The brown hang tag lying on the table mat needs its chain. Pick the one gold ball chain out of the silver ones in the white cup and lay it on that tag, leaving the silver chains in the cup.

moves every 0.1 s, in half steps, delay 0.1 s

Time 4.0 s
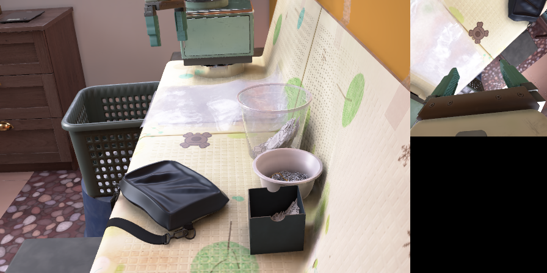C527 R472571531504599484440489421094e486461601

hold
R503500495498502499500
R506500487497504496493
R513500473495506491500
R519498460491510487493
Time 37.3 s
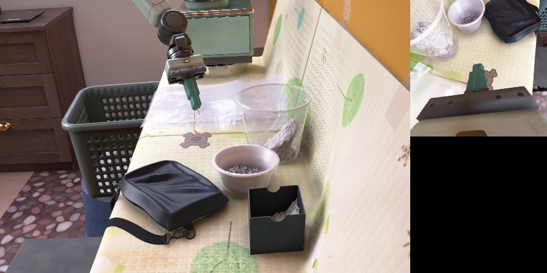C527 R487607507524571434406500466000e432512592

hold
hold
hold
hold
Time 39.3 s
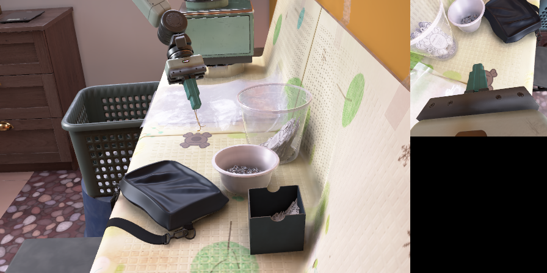C527 R487607507524571434406500466000e432512592

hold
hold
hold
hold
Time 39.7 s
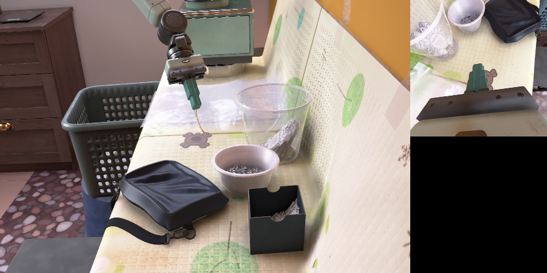C527 R487607507524571434406500466000e432512592

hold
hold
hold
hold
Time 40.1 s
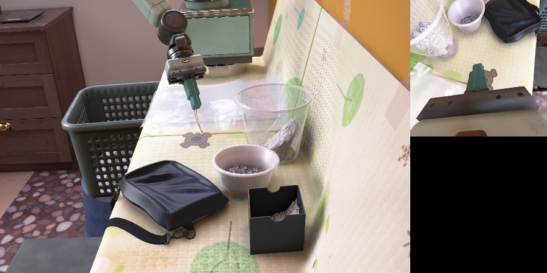C527 R487607507524571434406500466000e432512592

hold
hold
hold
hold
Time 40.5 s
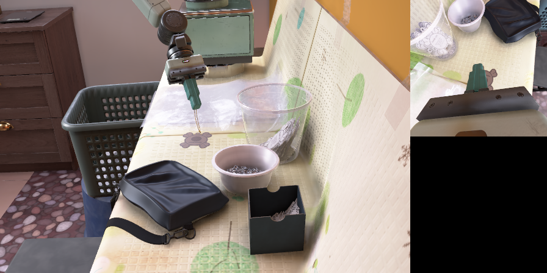C527 R487607507524571434406500466000e432512592

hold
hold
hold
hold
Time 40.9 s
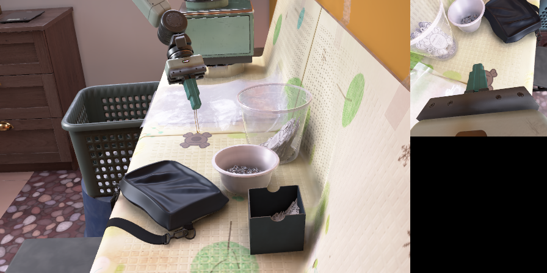C527 R487607507524571434406500466000e432512592

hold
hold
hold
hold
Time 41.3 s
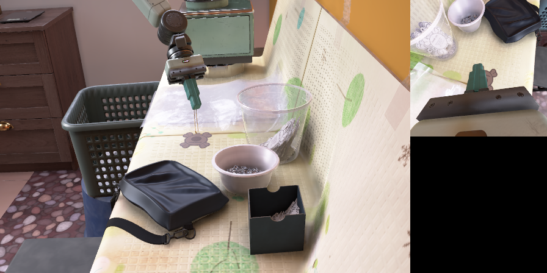C527 R487607507524571434406500466000e432512592

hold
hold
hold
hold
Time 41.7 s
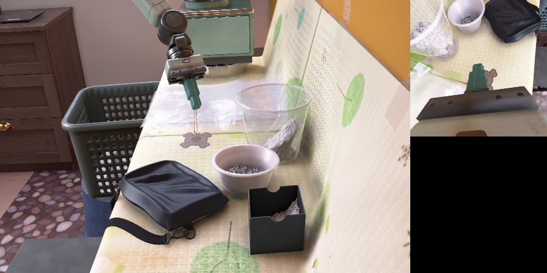C527 R487607507524571434406500466000e432512592

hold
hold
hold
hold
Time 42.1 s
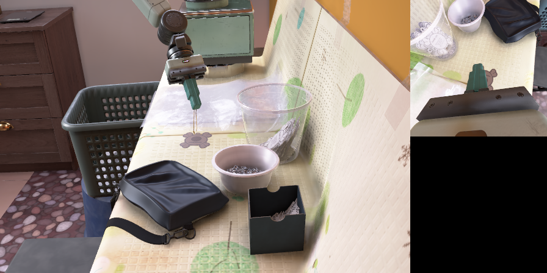C527 R487607507524571434406500466000e432512592

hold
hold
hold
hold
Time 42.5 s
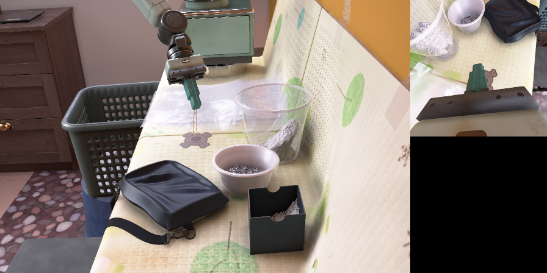C527 R487607507524571434406500466000e432512592

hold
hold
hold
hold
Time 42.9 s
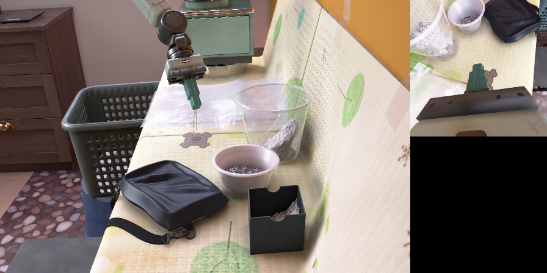C527 R487607507524571434406500466000e432512592

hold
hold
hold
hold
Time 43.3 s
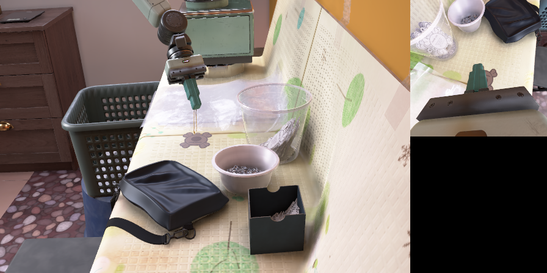C527 R487607507524571434406500466000e432512592

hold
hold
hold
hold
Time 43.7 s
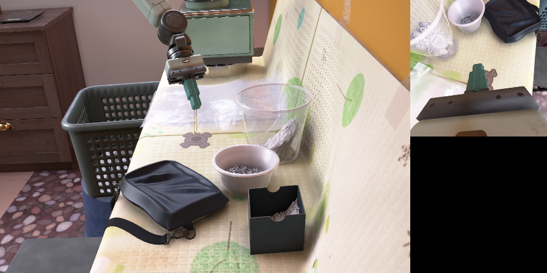C527 R487607507524571434406500466000e432512592

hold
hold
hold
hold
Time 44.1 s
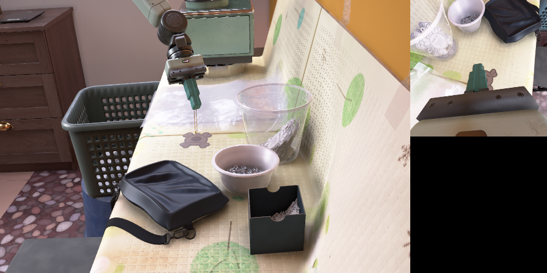C527 R487607507524571434406500466000e432512592

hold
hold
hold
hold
